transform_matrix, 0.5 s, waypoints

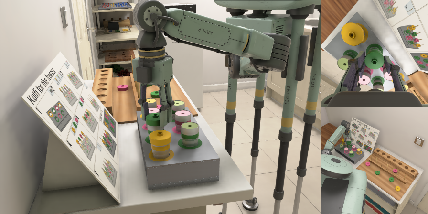R 788 114 992, 0 0 -100, 29 -96 0, 50. Base. Camera 1230 656 1296, -60 -71 -37, -75 66 -4
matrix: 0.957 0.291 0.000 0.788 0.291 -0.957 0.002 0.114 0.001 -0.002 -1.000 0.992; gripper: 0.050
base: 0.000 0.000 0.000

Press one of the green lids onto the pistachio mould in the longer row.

matrix: 0.956 0.295 -0.004 0.788 0.295 -0.956 -0.001 0.113 -0.004 -0.001 -1.000 0.967; gripper: 0.040
